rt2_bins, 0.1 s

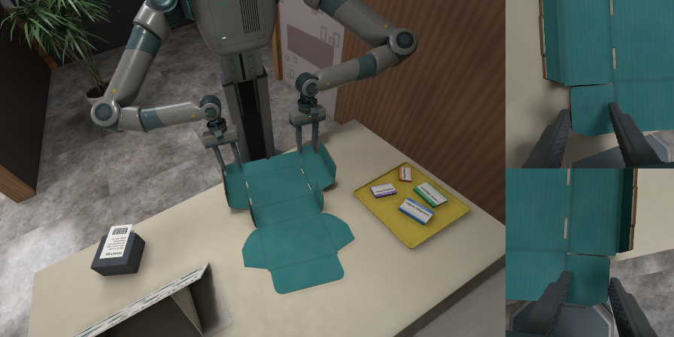R 425 -157 47, 18 5 -98, -9 -99 -7, 51. L 424 159 46, 18 -5 -98, 9 -99 7, 51. Base. Camera 1138 -107 790, -67 3 -74, 20 97 -14

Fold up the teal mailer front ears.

0 128 133 133 128 130 130 155 128 123 132 128 130 127 154 128 128 128
